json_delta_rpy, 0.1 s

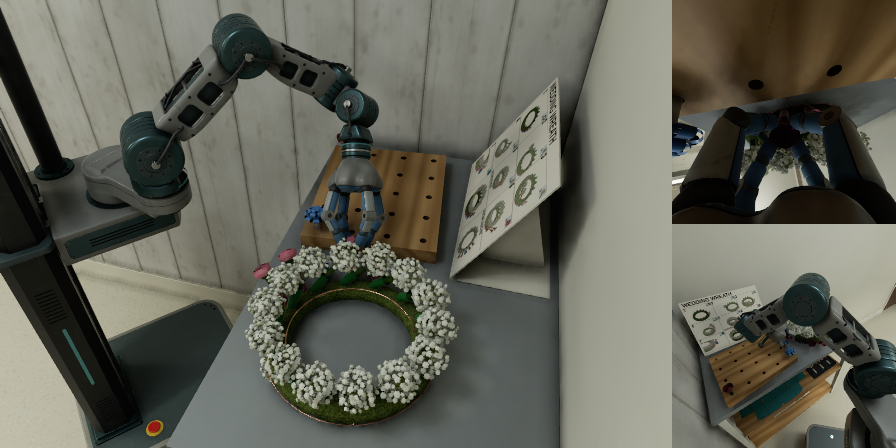R 414 -433 72, -38 -56 -74, 4 -81 59, 31, tips 0 -24 157, 25 0 157, 0 26 158, -26 0 158. Base. Camera -19 -1117 796, 38 66 -65, 86 -51 -2

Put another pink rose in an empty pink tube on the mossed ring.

{"arm": {"position": {"x": 0.4, "y": 0.4, "z": 0.7}, "grip": 0.22, "thumb": {"thumb_x": 0.0, "thumb_y": -2.4, "thumb_z": -0.2}, "index": {"index_x": 2.9, "index_y": 0.0, "index_z": 0.2}, "middle": {"middle_x": 0.0, "middle_y": 2.5, "middle_z": 0.6}, "ring": {"ring_x": -2.9, "ring_y": 0.0, "ring_z": 0.2}}}
